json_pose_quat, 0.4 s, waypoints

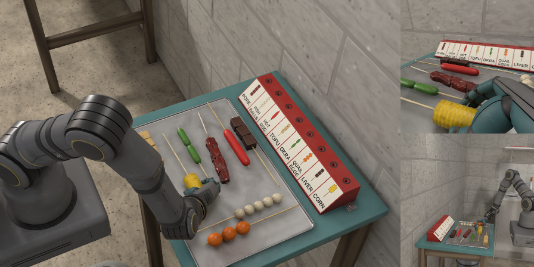R 398 -62 26, -1 69 -72, 100 2 0, 30, tips 13 18 104, 20 61 105, 5 61 105. Base. Camera 96 -730 1099, 27 58 -77, 91 -42 0
{"arm": {"position": [0.398, -0.062, 0.026], "rotation": [0.266, -0.651, -0.662, -0.260], "gripper": 0.030, "thumb": [0.013, 0.018, 0.104], "index": [0.020, 0.061, 0.105], "middle": [0.005, 0.061, 0.105]}, "base": [0.000, 0.000, 0.000]}

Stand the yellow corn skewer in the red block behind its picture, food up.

{"arm": {"position": [0.482, -0.101, 0.156], "rotation": [0.123, -0.646, -0.742, -0.131], "gripper": 0.016, "thumb": [0.013, 0.025, 0.103], "index": [0.019, 0.057, 0.105], "middle": [0.005, 0.057, 0.104]}}
